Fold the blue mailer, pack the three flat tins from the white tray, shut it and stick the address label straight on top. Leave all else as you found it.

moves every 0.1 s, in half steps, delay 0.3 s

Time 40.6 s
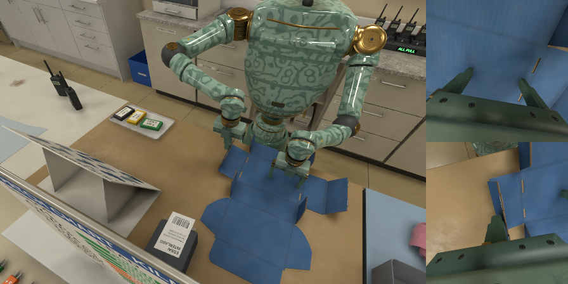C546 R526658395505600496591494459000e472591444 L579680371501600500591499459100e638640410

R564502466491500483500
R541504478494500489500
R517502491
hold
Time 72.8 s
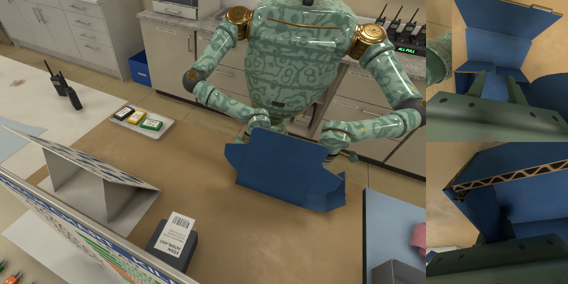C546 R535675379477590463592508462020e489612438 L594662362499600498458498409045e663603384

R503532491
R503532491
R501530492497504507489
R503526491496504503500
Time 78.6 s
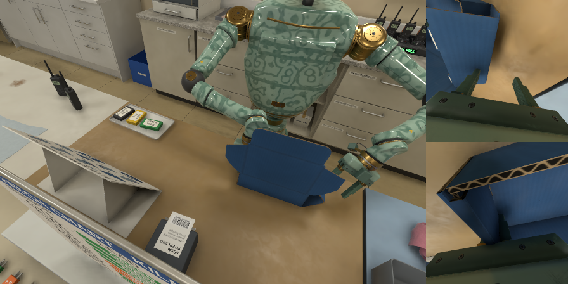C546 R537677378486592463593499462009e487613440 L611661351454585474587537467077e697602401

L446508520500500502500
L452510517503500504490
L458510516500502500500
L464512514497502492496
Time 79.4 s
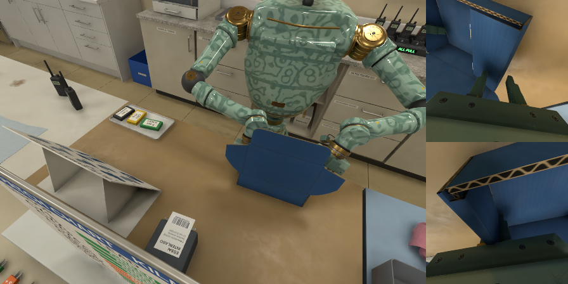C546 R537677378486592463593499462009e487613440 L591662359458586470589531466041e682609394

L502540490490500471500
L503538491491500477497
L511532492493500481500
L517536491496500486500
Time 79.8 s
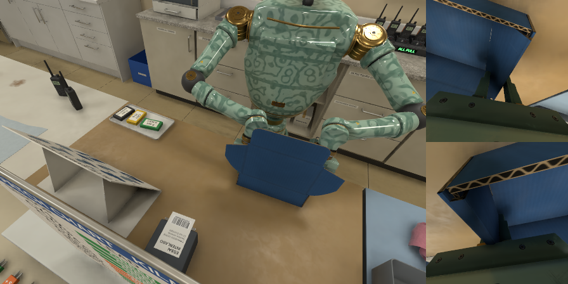C546 R537677378485592463592499462009e487613440 L591669357480590462593505464028e671612391

L521528491499500490500
L523514491
L519508493
hold
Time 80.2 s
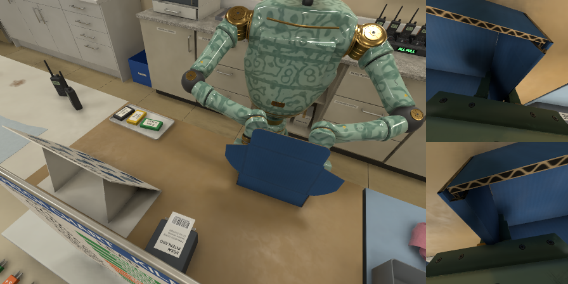C546 R537677378485592463592499462009e488613440 L592675356491590458593493464026e668614391

hold
hold
hold
hold
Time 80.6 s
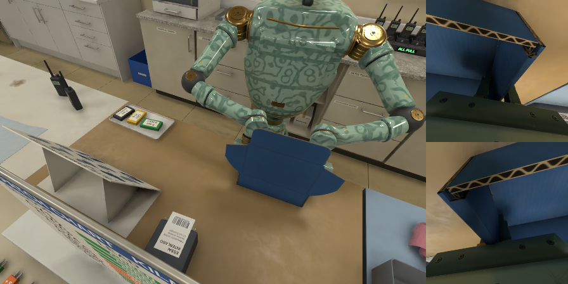C546 R537677378485592463592499462009e488613440 L594675355491590458593492464026e669614391

hold
hold
L506502497500500498500
hold
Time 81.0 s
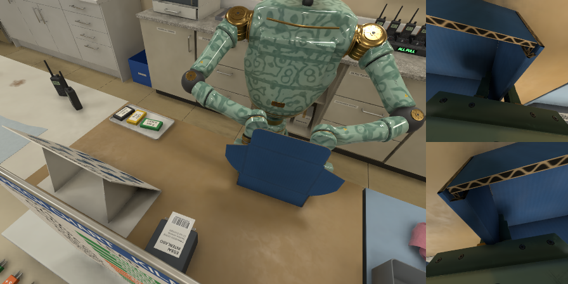C546 R537677378485592463592499462009e488613440 L594675355492590458593492464026e669614391

L506502497500500498496
L505506495
L505512493500500498493
L505518493
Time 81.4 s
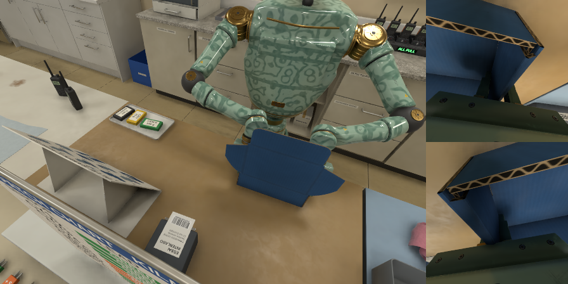C546 R537677378485592463592499462009e488613440 L594675355492590458593492464026e669614391

L503522493500500498494
L503526495
L503528493498500498505
L499530496
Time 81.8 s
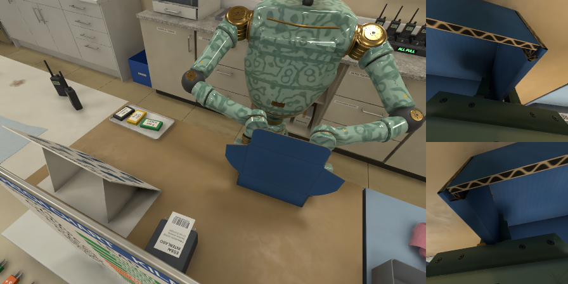C546 R537677378485592463592499462009e488613439 L594676355492590458593492464022e668614391

L493534497498500500500
L492536499
hold
hold
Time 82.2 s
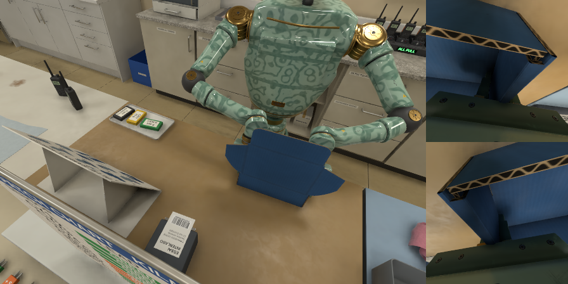C546 R537677378485592463592499462009e488613439 L594678355492591459593491463025e668615391

hold
R499498496495500505512 L495528497494496501500
R499488496495498505518 L495522497494496503503
R500478498 L493518497494496503500
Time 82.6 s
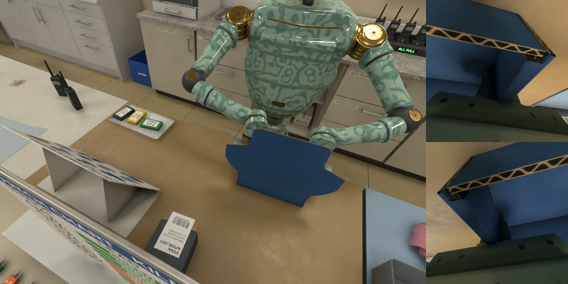C546 R537677378485592463592499462009e488613440 L594678356491591460592493462025e668615391

R498468502496500503503e491480493 L495512497494496503500e500502500
R504438512 L497508496497496505500
R505410521500498500520 L500504498497498505500
R489402536506484501500 L500498498497498505500
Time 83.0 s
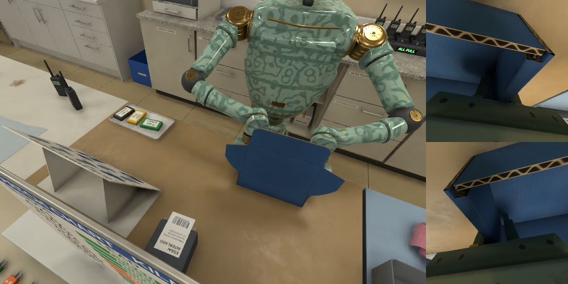C546 R537673378484591461593500463030e486611439 L593678356489591461592495462028e668614391

R465416548511466504533 L502496500
R440448556517448506500 L500492502
R420480558521436507528 L500488502498500502500
R402496563521432507500 L500486502
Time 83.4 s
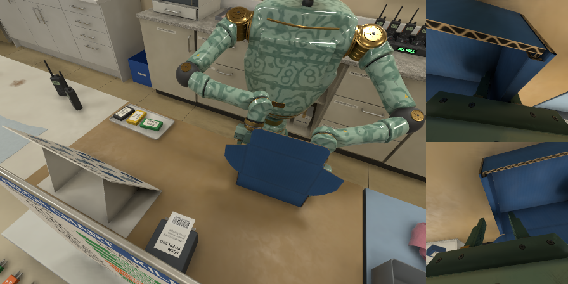C546 R536656384486591462595502470065e478601441 L593677356487591461593497463028e669614391

R393500567521434507500 L503484504500500502503
R387502571517446506500 L503474508500500502500
R385502572513460504500 L503464510500500502500
R385502572510468502500 L506454511500500502500
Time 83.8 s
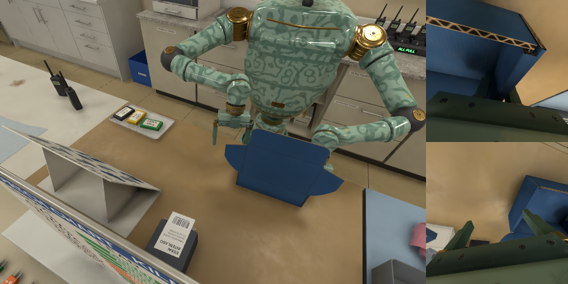C546 R518651396497595470598509516108e462595461 L593675356486591460593498463028e671613391

R387502571510470502500 L506452515
R387502571510470502500 L508450513
R385502572509468503500 L510452513502500500500
R385504572509468503500 L515452508
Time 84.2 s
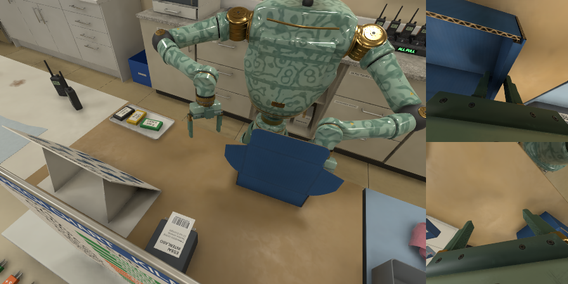C546 R494652411501598478589509545108e454589487 L594666358485590460593500463031e674609390

R387502569509468503500 L525454504504500497500
R387502569509470505500 L534458497508500497500
R385502570509470505500 L545466489510500497503
R385502572509468503500 L550472484510500497500
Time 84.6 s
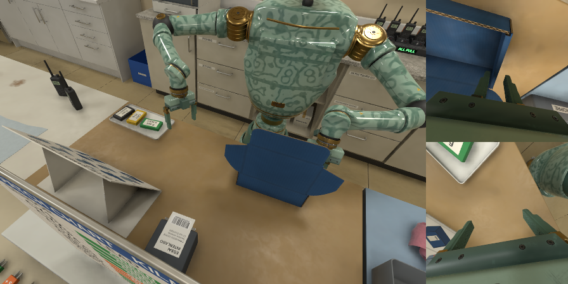C546 R469652426503599485576508565108e454582505 L596656360484591461593500463031e677604389

R387500569509468503500 L552476482509500495504
R385502570509468505500 L554478480511500494500
R385502570509468505500 L554480480512500496500
R385502570509468505500 L554480480510500497500
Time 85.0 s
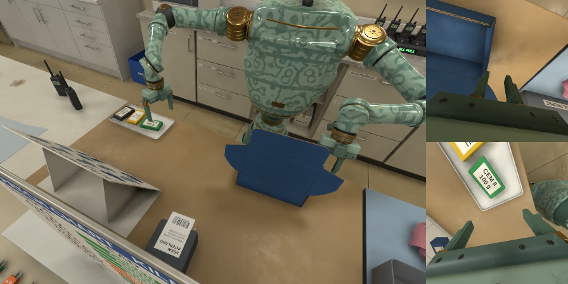C546 R445653441503600491559505581108e456577514 L606649358487593467593500463035e685598391

R395500566507470505500 L550482482510500497500
R433500542505482503500 L533488489
R474500516
hold
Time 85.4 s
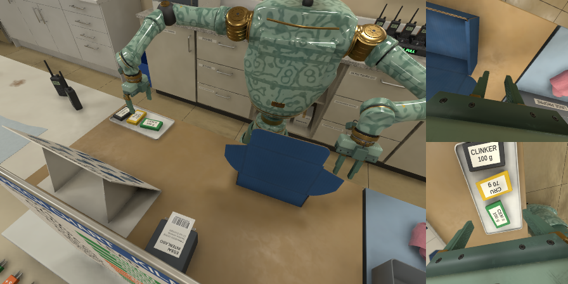C546 R421653455501600498539501592108e456576515 L617645354489596474593500463035e691593394

hold
hold
hold
R502500500
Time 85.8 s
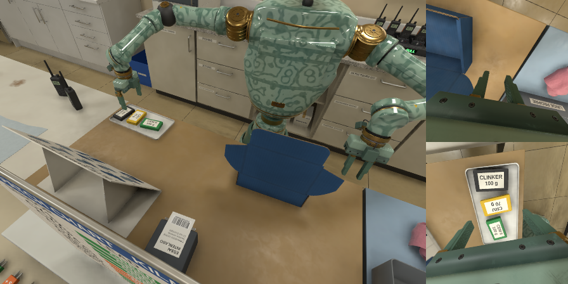C546 R415653459500600500534500594108e456577515 L620644353490597476593500463035e692593394

hold
hold
hold
R502534500500498500500
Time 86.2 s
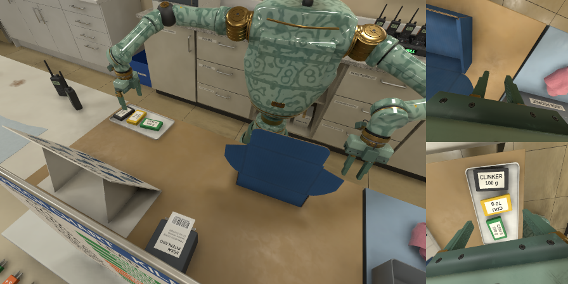C546 R415653459500600500534500594108e456577515 L620644353490597476593500463035e692593394

R502566498
R500578498
R498572500
R500562502500500502500
R500552502500500502493
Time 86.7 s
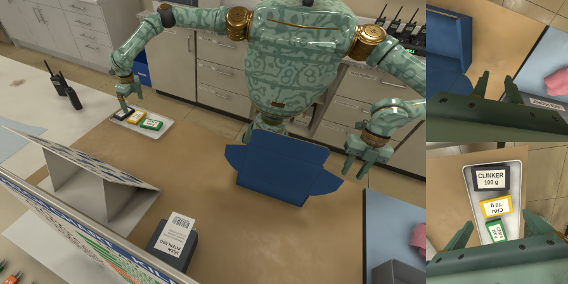C546 R415662459500600500533500594108e455580511 L620644353490597476593500463035e692593394

R500534500
R500518500
R500506500
hold
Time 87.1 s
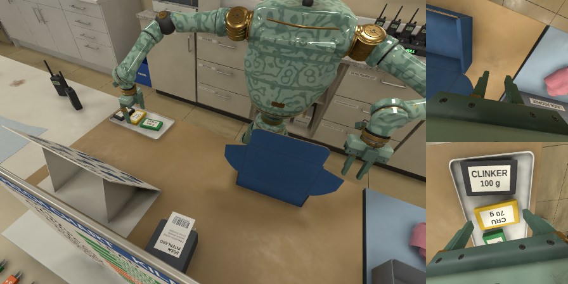C546 R415675459500600500533500594101e455584507 L620644353490596476593500463035e692593394

hold
R500498500500500500493
hold
hold
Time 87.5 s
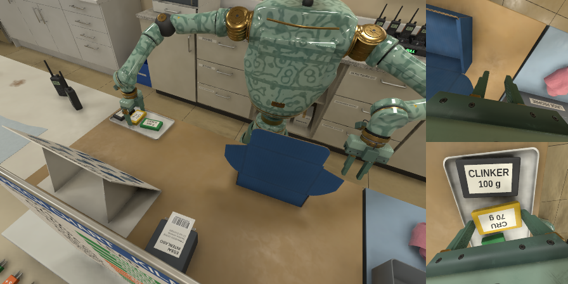C546 R415677459500600500533500594101e455585507 L620644353490596476593500463035e692593394

hold
R502500502500500500490
hold
hold
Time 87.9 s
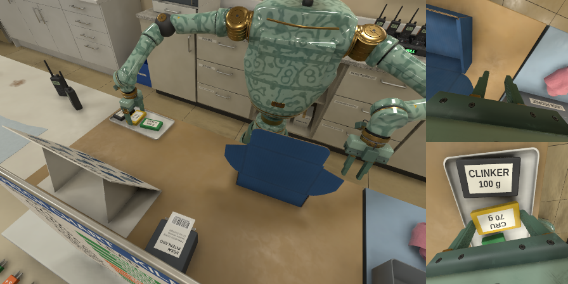C546 R415676458500600500533500594095e455585506 L620644353490597476593500463035e692593394

hold
hold
hold
R498500502
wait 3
R500464500
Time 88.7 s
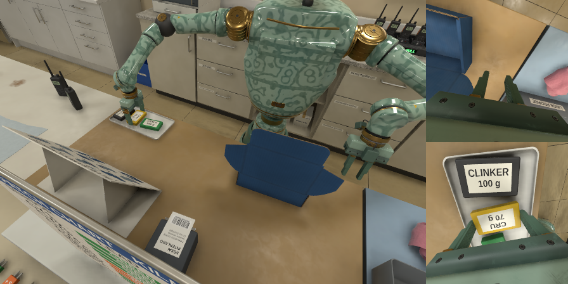C546 R415676459500600500533500594094e455585507 L620644353490597476593500463035e692593394

R502428500
R504410497
R511414494
R537428476
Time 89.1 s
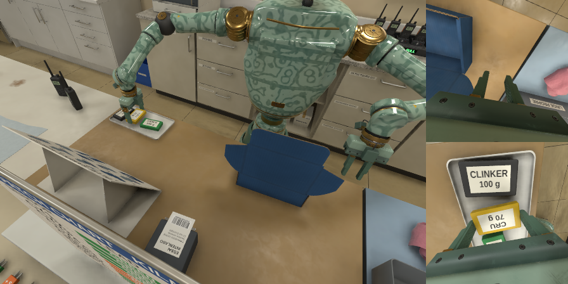C546 R415669459500600500533500594094e455582510 L620644353490597476593500463035e692593394

R567442458
R593464444
R608484435
R613494431
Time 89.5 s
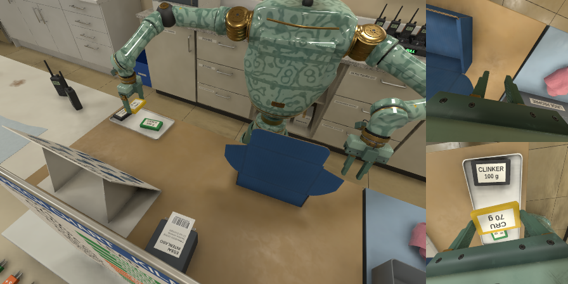C546 R422654454499600500533500594094e456577514 L620644353490597476593500463035e692593394

R615496430
R615494430500502500500
R615494430
R613494431
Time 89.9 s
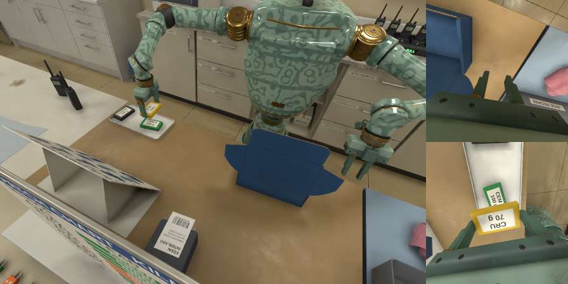C546 R445652440500600500533500594094e455579510 L620644353490597476593500463035e692593394

R613494431e498534417
R613494431500500500500
R613494431
R611494433
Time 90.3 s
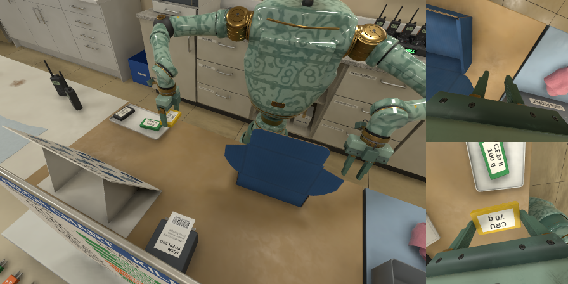C546 R469651426500600500534500594094e454587496 L620644353490597476593500463035e692593394

R611494433
R611494433500502500500
R613494433
R613494433
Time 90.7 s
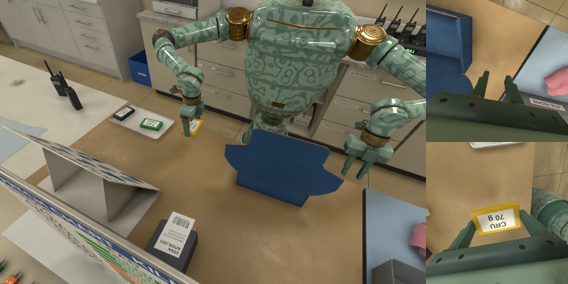C546 R493650411500600500535500594094e457593474 L620644353490597476593500463035e692593394

R614496437498500500500
R616496440
R617498444
R619500446
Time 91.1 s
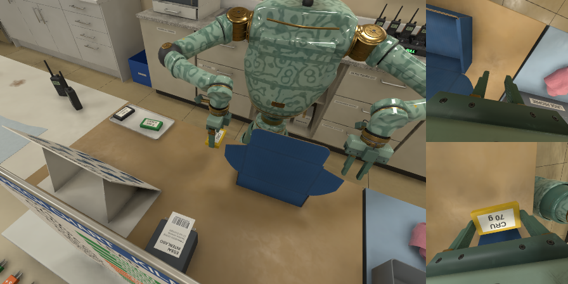C546 R517649397500600501536499593094e469596450 L620644353490597476593500463035e692593394

R619500446498502500500
R620500448
R620500448
R622500448496500499500
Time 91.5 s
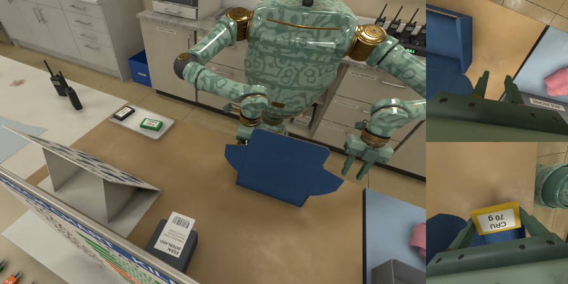C546 R543649385499600501536499593094e488596431 L620644353490597476593500463035e692593394

R620502448
R612514449
R600532455
R567554472
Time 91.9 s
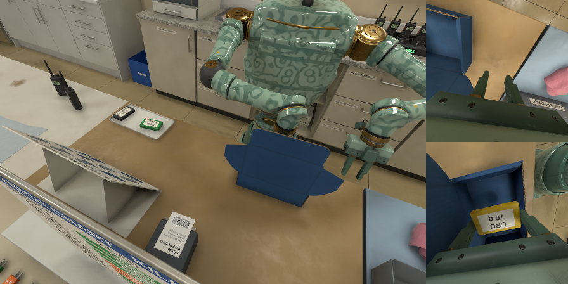C546 R568650374499600501537500593094e512595419 L620644353490597476593500463035e692593394

R530572487
R506580497
R498574498
R498556500
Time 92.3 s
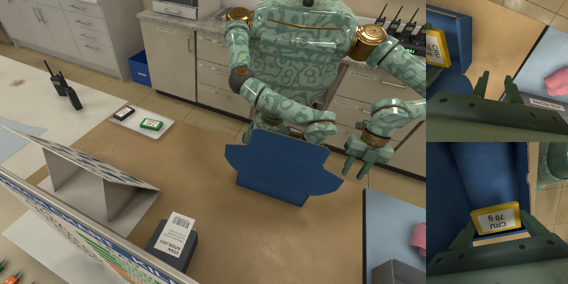C546 R583660368499600501537500593094e532600418 L620644353490597476593500463035e692593394

R496540501
R496530501
R498526502
R498514502
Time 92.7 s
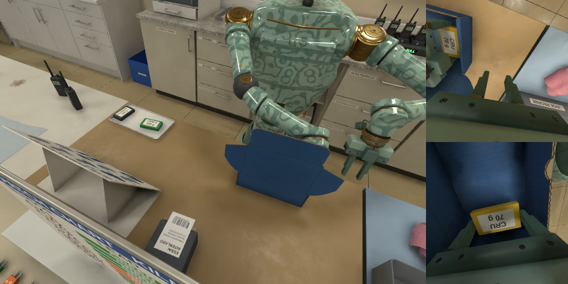C546 R583673367499600500537500593094e536606420 L620644353490597476593500463035e692593394

R498504500500500500510
R498500500500500500508
hold
hold
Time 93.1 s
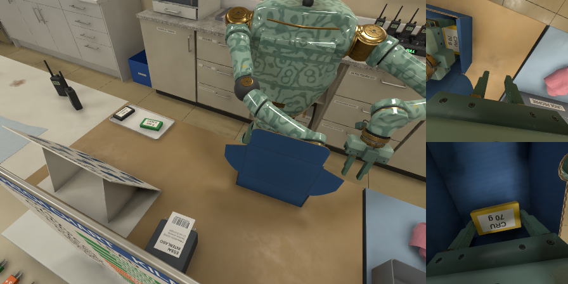C546 R583676367499600500536500593096e537608421 L620644353490597476593500463035e692593394

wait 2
R500444500
R494390503500502500500
R472376512500508500500
R441400525502514500503
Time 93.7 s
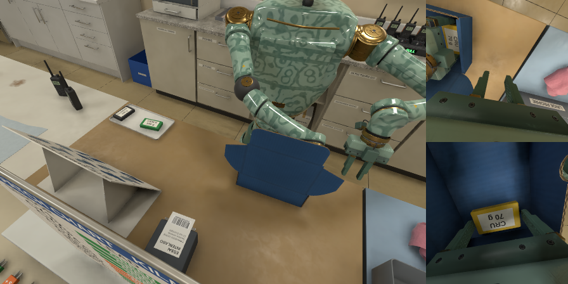C546 R583676368500600500537500593102e535606420 L620644353490597476593500463035e692593394

R409440540502522500500
R385476554502528502500
R373496559502530502500
R373500559502532500500
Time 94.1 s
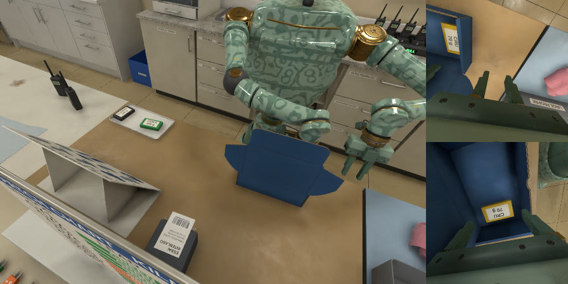C546 R575652371500600499543501590105e516597419 L620644353490597476593500463035e692593394

R373500559502532500500
R374498561504532501504
R374498561504532501500
R373498559502532500500
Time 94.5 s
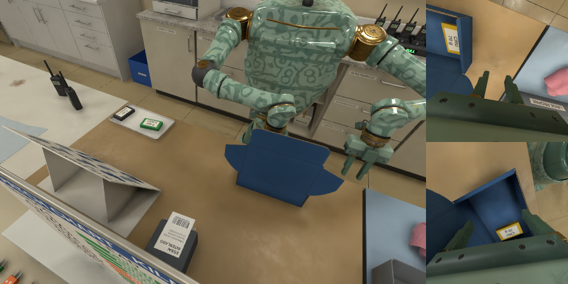C546 R549651382500600499562501578105e489596430 L620644353490597476593500463035e692593394

R374500561502532500500e416494599
R376500565502534502500
R379502571502536502500
R381502572502536500500
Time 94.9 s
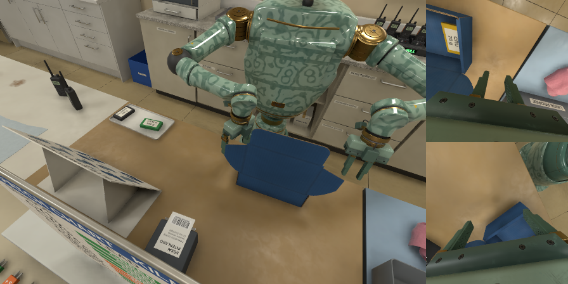C546 R523651394500600499578500562109e469594449 L620644353490597476593500463035e692593394

R382502574502536500500
R382502574500538500500
R381502572500538502500
R383502572502536502500
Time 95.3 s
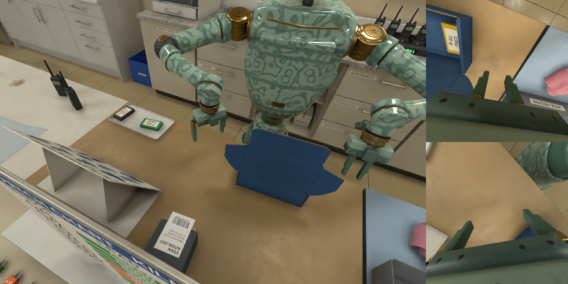C546 R497652409500600500591500540109e457590472 L620644353490597476593500463035e692593394

R383502572502536500500
R383502572500536500500
R383502572500536502500
R385502570500536502500
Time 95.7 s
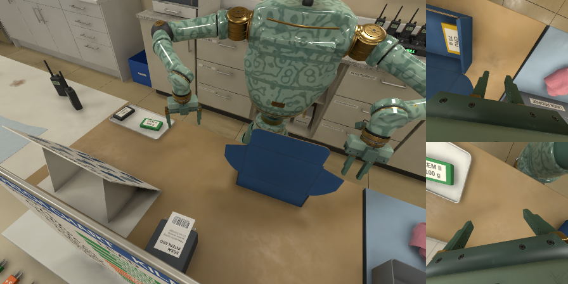C546 R472652424500600500599500514109e454585495 L620644353490597476593500463035e692593394

R385502570500538500500
R393502567500534500500
R432500545500522502500
hold
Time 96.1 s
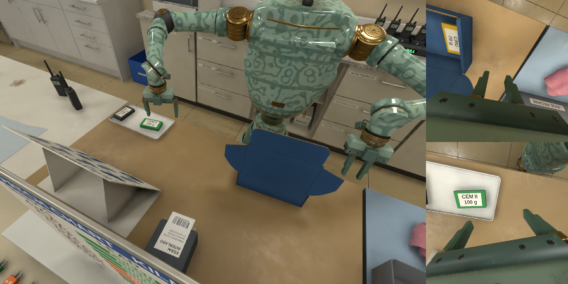C546 R447653439500600500599500488109e455579510 L620644353490596476593500463035e692593394

hold
hold
R500500500
hold
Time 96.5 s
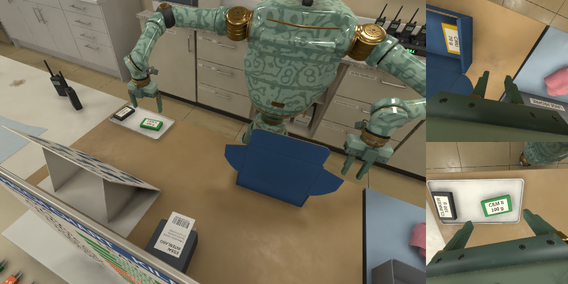C546 R435653446500600500597500474109e456578513 L620644353490596476593500463035e692593394

R500518500
R500548498
R498572498
R496576499
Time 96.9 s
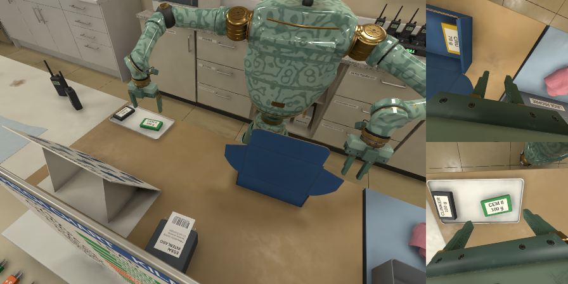C546 R435653446500600500597500475109e455578512 L620644353490596476593500463035e692593394

R498570500
R500558500
R500544502500500500492
R500526502
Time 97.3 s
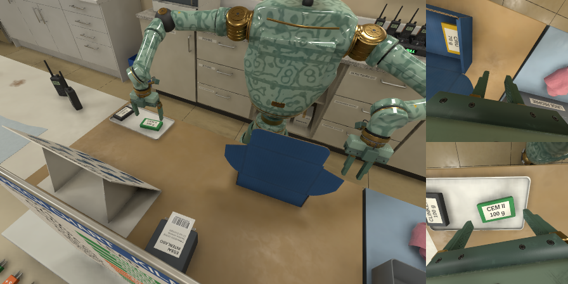C546 R434668446500600501597500475109e455583507 L620644353490597476593500463035e692593394

R500512502
R500502500
hold
R502498500498500500492
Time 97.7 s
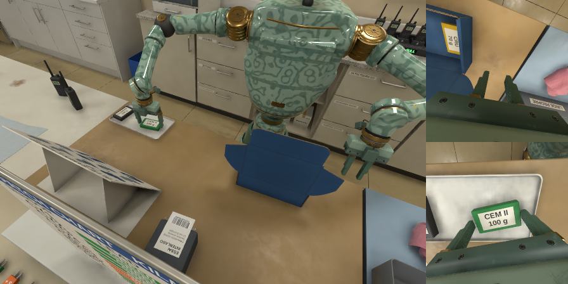C546 R434676446501600501597500475101e454585505 L620644353490597476593500463035e692593394

hold
hold
hold
R500500500500500500490
